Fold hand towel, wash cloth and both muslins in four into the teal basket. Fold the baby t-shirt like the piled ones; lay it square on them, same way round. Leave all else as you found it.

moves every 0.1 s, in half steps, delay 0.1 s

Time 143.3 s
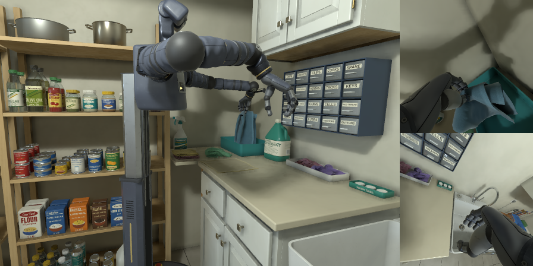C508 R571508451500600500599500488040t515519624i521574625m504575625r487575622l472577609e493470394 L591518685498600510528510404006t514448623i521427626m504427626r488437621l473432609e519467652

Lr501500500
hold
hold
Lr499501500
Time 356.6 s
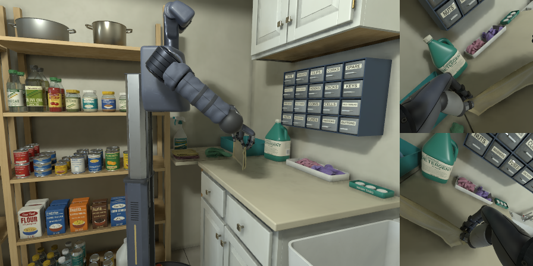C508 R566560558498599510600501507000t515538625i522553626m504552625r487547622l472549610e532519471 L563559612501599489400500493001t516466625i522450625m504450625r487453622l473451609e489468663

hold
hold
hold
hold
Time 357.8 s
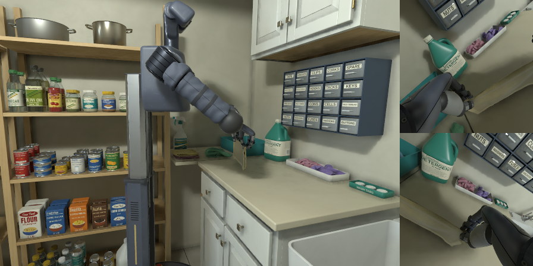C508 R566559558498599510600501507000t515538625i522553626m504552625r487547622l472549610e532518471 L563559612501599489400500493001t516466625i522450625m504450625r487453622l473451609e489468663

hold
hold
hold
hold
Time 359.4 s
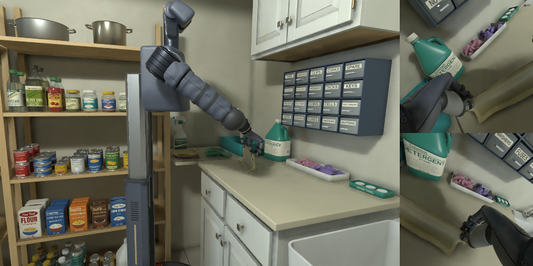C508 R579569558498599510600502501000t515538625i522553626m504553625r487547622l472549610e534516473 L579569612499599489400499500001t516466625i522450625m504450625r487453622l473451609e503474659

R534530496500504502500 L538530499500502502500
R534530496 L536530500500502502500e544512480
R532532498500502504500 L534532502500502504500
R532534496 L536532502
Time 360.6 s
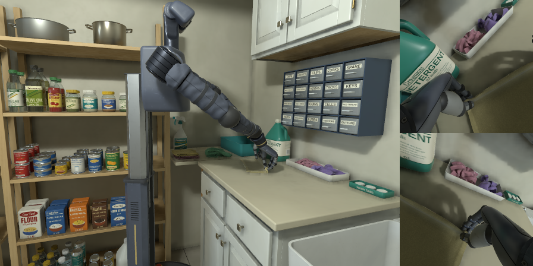C508 R598588557491599511600509496000t515538625i522553626m504553625r487547622l472549610e532515488 L600588611492599489400492504001t516466625i522450625m504450624r487453622l473451609e527484646

hold
hold
hold
Rt501514495i498492497m500497498r500502500l500502500 Lt500483494i498508497m500501499r500498500l499498501
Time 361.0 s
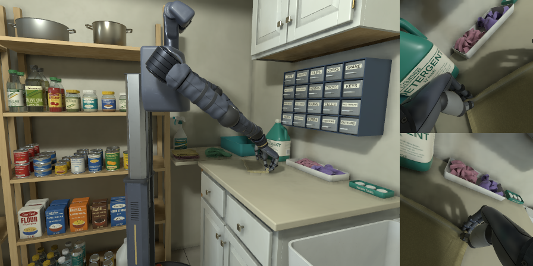C508 R598589557491599511600509496000t515538625i522553626m504553625r487547622l472549610e532514490 L601589611491599489400491504001t516466625i522450625m504450624r487453622l473451609e530484644

R500502498t501504498i499501499m500505500r500510501l499507501 Lt499493497i499495501m500493501r499489501l498491501
Rt500492499i499512500m500511499r500515500l499517500 Lt499505499i499486501m500486501r499478502l499484501
Rt500487500i499514500m500511500r500516500l500518500 Lt499509499i500482500m500488500r500485500l500483500
Rt499485500i499513499m500512500r501510499 Lt499511500i500484498m500487500r501493499
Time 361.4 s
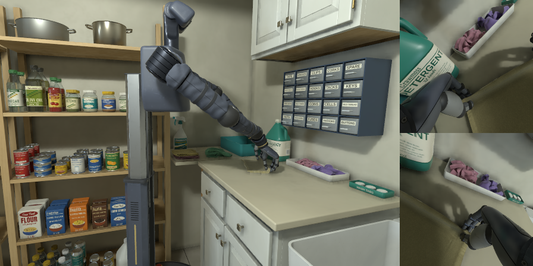C508 R599589557491599511600509496010t516535624i521560626m504560625r487559622l471561610e532514490 L601589611491599490400491504010t516467624i521443627m504441625r486438623l471439610e529484644

Rt500492500i500506499r500508500l501507499 Lt499506500i500491498r501495498l501493499
Rt500498500m500504500 Lt500502500i500497499
Lm500499500
Li500501501
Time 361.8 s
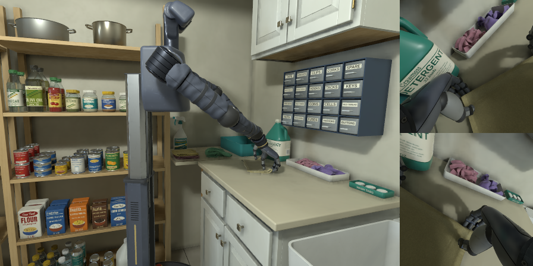C508 R598589556491599511600509496030t515524624i521569625m504569625r487569622l472571609e532514490 L601589611491599490400491504029t515475624i521431625m504431625r488431621l472429609e529484644

hold
hold
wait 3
R502484500500500498500 L500484498500500498500
R502468500500500496500 L502468498500500496500
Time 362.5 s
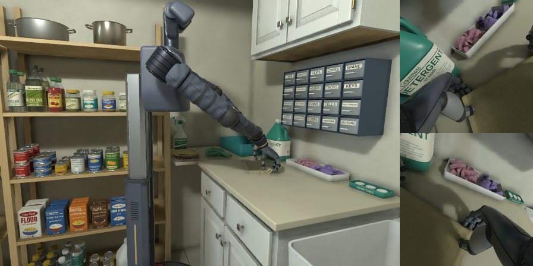C508 R598589557491599511600509496029t515525624i521569625m504569625r487569622l472571609e532514490 L601589611491599490400491504029t515475624i521431626m504431625r488431621l472429609e529484644

R502460498499500494500e515488478 L502460498499500494500
R502462498 L501462496501500494500
R502462500501500496500 L501462496
R504464500501500496500 L504466498500500496500
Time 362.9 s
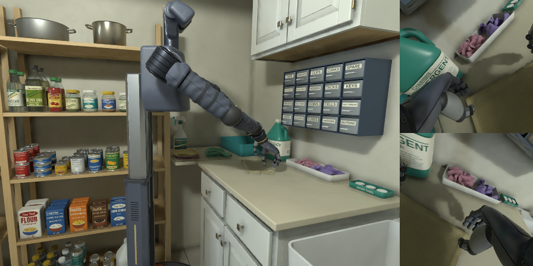C508 R599582556495599510600506496029t515525624i521569625m504569625r487569622l472571609e534512486 L601582611495599490400495504029t515475624i521432626m504431625r488431621l472429609e526481647

R502478500 L502480500
L500494500
hold
hold
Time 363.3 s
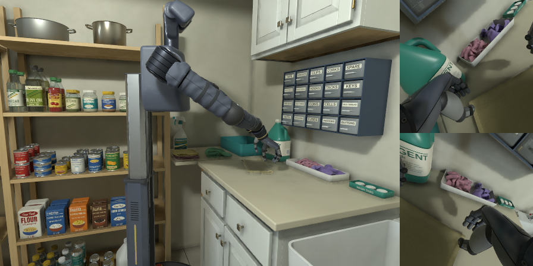C508 R600577557496599511600504496029t515525624i521569625m504569625r487569622l472571609e535512484 L602577610496599490400497504029t515475624i521432626m504431625r488431621l472429609e524479649

R495488478498500498500t500493500i500507500m500507500r500507500l500507500 L493490493502490500500t500508500i500491500m500491500r500492500l500492500
R491476457 L488480487504482500500t500515500i500485500m500485500r500485500l501487500
R487470445498500498500i500505500 L484474482504476500500r500487500
R487470443496500499500 L485474480504474498500
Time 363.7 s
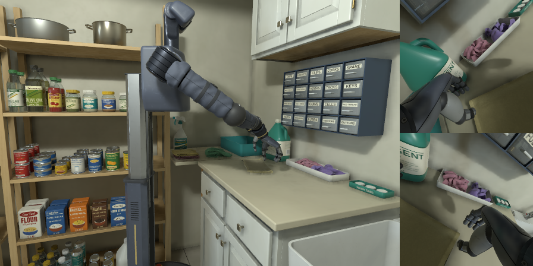C508 R598574551498600510600503496041t515519624i521575625m504575625r487575622l472577609e536512478 L600574609497600491400497495049t515485624i521421626m504420625r488420621l473419609e523480650

R489468441496500497500e508490435 L486476482506472497500l500497500
R489468443 L486478482506470499500l499497500
R487468443496500499500 L485484480506470499500e515502490
R487468443494500499500 L485490478504468500500e519504488
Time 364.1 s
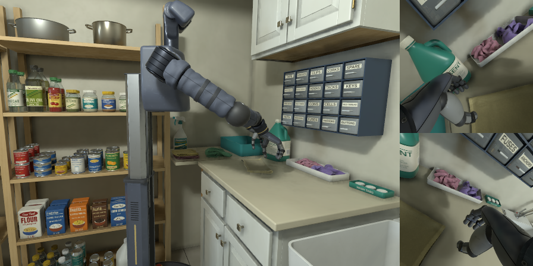C508 R596567538500600507600501496043t515518624i521576625m504576625r487576622l472578609e537511463 L597569605500600494404499473058t515490624i521417626m504416625r488416621l473414609e522481650

R491468445 L485492478504466500500e522510483
R491470447498500500500 L485496476504466501500e526514479
R492470449498500500500 L487500475502466502500e529516474
R492472453496500500500 L489504475500464502500e531518472
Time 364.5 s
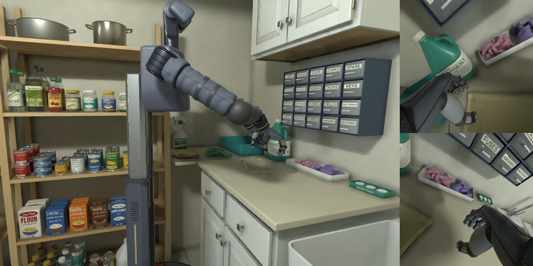C508 R594560526501600504600499496043t515518624i521576625m504576625r487576622l472578609e537508451 L594568600502600498414500450059t515490624i521417626m504416625r488416621l472414609e526482647

R494472454 L489506475500462502500e533516470
R495472456496498500500 L489504475502462502500e532520466
R494472454 L489504475502464502500e530522464
R492472455498500500500 L489504473502464502500e530520464
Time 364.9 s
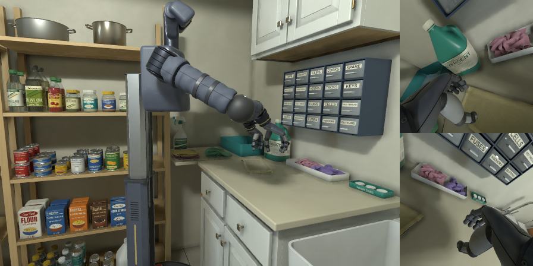C508 R592554516501600502600499497043t515518624i521576625m504576625r487576622l472578609e536505442 L592569595501600498431500428059t515490624i521417626m504416625r488416621l472414609e533486640

R492470455498500500500 L489506475502462502500
R492468455496500502500 L493506477502462502500
R492466453 L493510477500464502500
R490462453 L493512479500466500500
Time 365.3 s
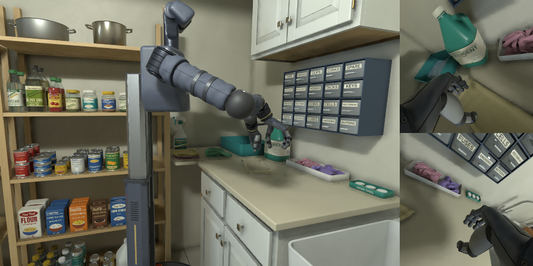C508 R591547506500600500600500497043t515518624i521576625m504576625r487576622l472578609e534502433 L590570590500600500454500411059t515490624i521417626m504416625r488416621l472414609e539491632

R486458449 L493518479500466500500
R483456448e482470452 L495524478500466500500
R483456448 L496532480500468502500
R484456450 L498534484500470500500
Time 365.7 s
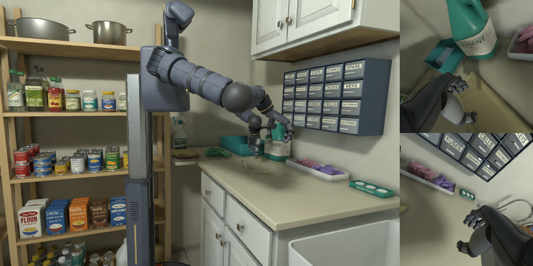C508 R588538495500600500600500497043t515518624i521576625m504576625r487576622l472578609e530497423 L588575585500600500478500402059t515490624i521417626m504416625r488416621l472414609e543497624

R486458453 L497538490500474500500
R491460457 L500538496500480500500e505518473
R493462459 L500542500500490500500e503516477
R494466465 L500540500e500516484
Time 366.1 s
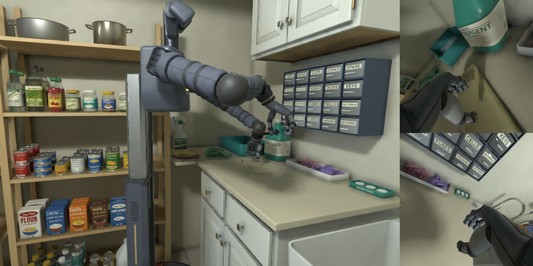C508 R585529485500600500600500496043t515518624i521576625m504576625r487576622l472578609e525491414 L588583583500600500496500400059t515490624i521417626m504416625r488416621l472414609e544503617

R495480478 L498526500
R499492492 L500508500500500500500
hold
R500500502
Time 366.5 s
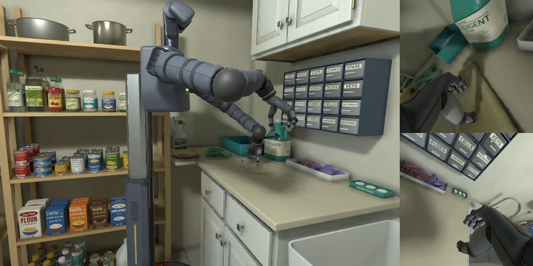C508 R584525481500600500600500497043t515518624i521576625m504576625r487576622l472578609e522488410 L588588583500600500496500400059t515490624i521417626m504416625r488416621l472414609e544505615

hold
L500502500
L500504500
L498506500
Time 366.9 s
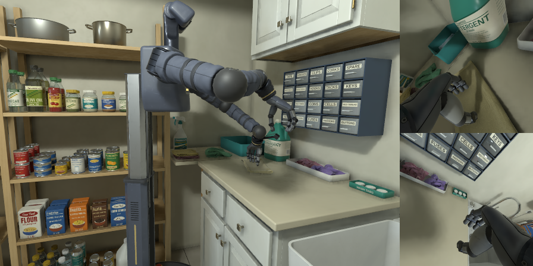C508 R584525481500600500600500497043t515518624i521576625m504576625r487576622l472578609e522488410 L588588584500600500496500400059t515490624i521417626m504416625r488416621l472414609e544505615

L500506500
L500506500
L500506500
L500506500
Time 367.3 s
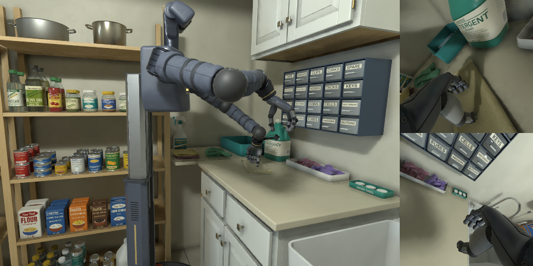C508 R584526481500600500600500497043t515518624i521576625m504576625r487576622l472578609e522488410 L588589583500600500496500400059t515490624i521417626m504416625r488416621l472414609e544506615

L500504500
L498504500
L498506500
hold
